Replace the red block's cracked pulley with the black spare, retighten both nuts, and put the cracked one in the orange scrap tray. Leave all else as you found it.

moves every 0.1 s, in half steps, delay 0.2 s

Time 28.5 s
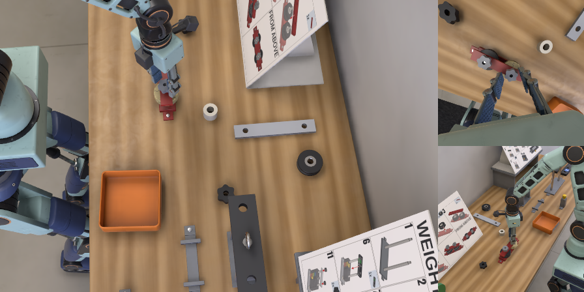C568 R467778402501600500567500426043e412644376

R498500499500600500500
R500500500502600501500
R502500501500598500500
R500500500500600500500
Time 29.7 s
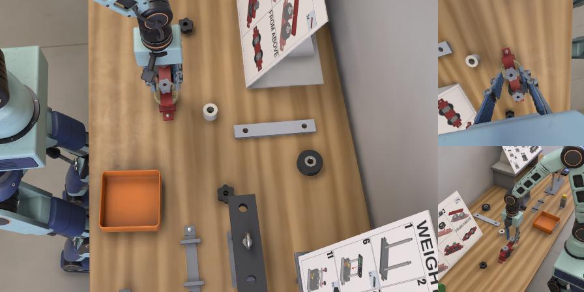C568 R467779402500600501400500500043e411644383

hold
hold
R500500500498500499479
hold
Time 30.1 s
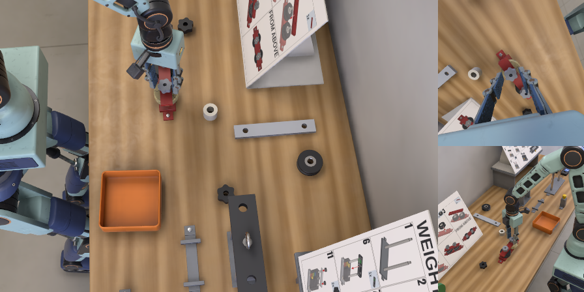C568 R467779402500600501403500526043e411644384

hold
hold
hold
hold
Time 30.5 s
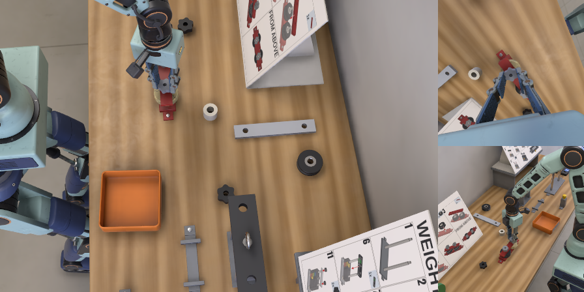C568 R467779402500600500403500526029e410644384

R500500500500492500500
R500500500500454500490
R500500500500416500500
R500500500500400500500
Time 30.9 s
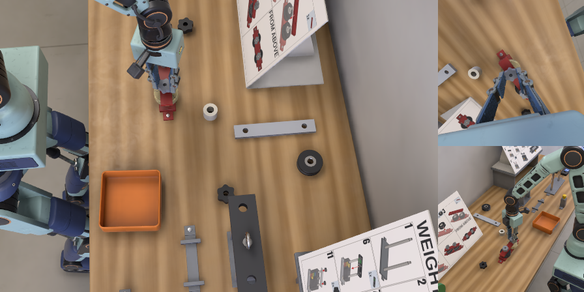C568 R467779402500600500402500519029e410644384

R500500500500396500500
R502498501497394501500
R502498501497394501500
R502498501500394500500e506500483
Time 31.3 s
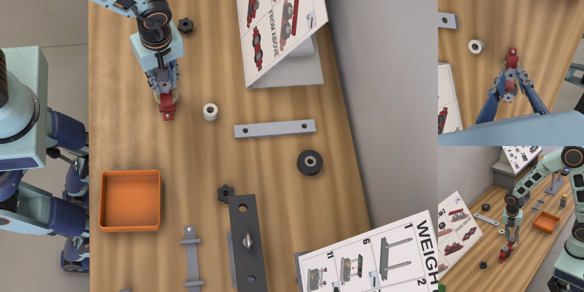C568 R467779402500600500416500446029e411644382

R502498501498396499500
R502498501498394499500
R503498502497394501500
R503498502497394501500
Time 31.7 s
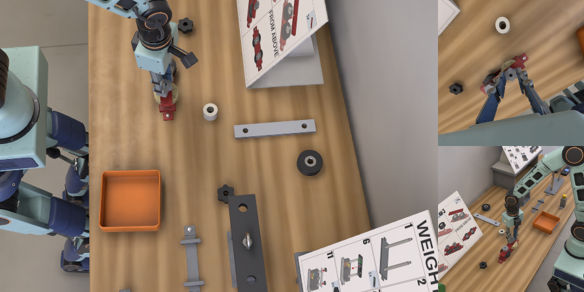C568 R467778401500600501480501402029e412644379

R503498502498394499500
R503496502498394499500
R503496502498396499500
R502496504498394499500
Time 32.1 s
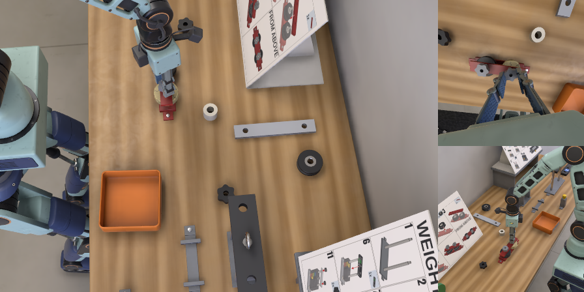C568 R467778401500600501558501418029e413644376

R502496504498396499500
R502496504498396499500
R502496504499394497500
R502496504499394497500
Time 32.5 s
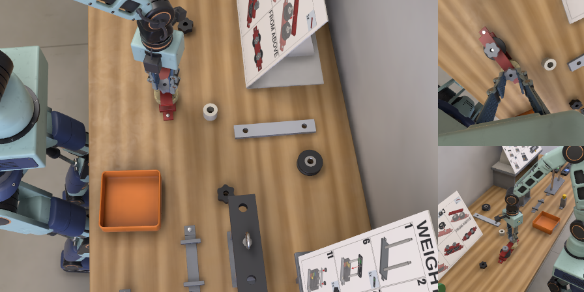C568 R467778401499600500599501484029e414644374

R502496504498396499500
R501494503499396497500e502502478
R501494503499396497500
R501494503498394499500
